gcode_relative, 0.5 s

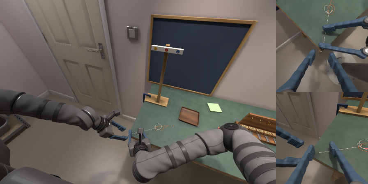R 411 119 22, 77 37 -53, 46 -88 6, 46. L 378 183 30, 29 -48 -83, -85 -52 0, 40. Camera 100 22 633, 71 19 -68, 26 -97 0

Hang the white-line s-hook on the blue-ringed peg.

T1 G91 G1 X-3.6 Y6.4 Z0.0 A0.0 B0.0 C0.0 S46.0
T2 G91 G1 X6.0 Y-2.0 Z-21.8 A0.5 B0.2 C0.0 S16.1
